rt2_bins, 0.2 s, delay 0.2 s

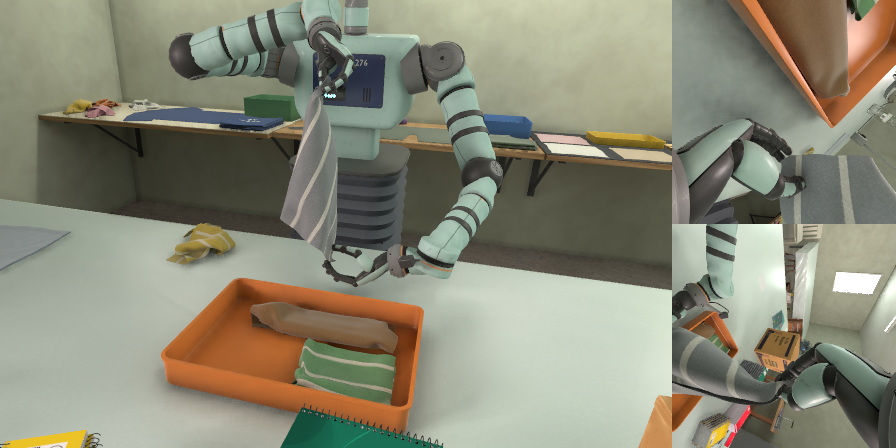R 476 44 407, 71 -23 -66, 30 95 0, 0, tips 9 41 101, 18 37 103, 7 46 105. L 482 73 83, 0 -93 37, 0 37 93, 30, tips 13 -18 105, 18 -61 106, 3 -61 106. Base. Camera 1253 263 470, -90 -22 -37, -25 97 3

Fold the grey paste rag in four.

0 128 128 128 128 128 128 255 128 128 128 128 128 128 128 128 128 128 128 129 127 128 129 198 128 124 128 128 132 128 128 132 128 128 128 128
